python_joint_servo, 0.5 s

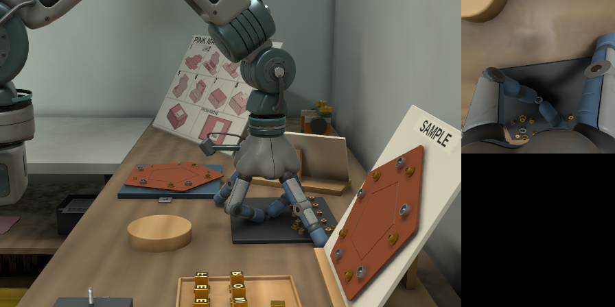R joints 68 -61 44 101 0 35 -20, 523 -201 -3, 0 0 -100, 97 23 0, 13, tips 0 -16 128, 124 0 138, 0 16 127, -124 0 139. Torso joints 578. Base. Camera 81 -976 358, 42 87 -26, 90 -44 0
arm.servo_j([1.186, -1.069, 0.771, 1.760, 0.001, 0.605, -0.347])
arm.gripper.move(0.013)
arm.move_thumb(0.000, -0.016, 0.128)
arm.move_index(0.124, 0.000, 0.138)
arm.move_middle(0.000, 0.016, 0.127)
arm.move_ring(-0.124, 0.000, 0.139)
torso.move(0.578)
base.move(0.000, 0.000, 0.000)

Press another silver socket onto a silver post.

arm.gripper.move(0.005)
arm.move_thumb(0.000, -0.012, 0.126)
arm.move_index(0.123, 0.000, 0.139)
arm.move_middle(0.000, 0.012, 0.127)
arm.move_ring(-0.124, 0.000, 0.138)
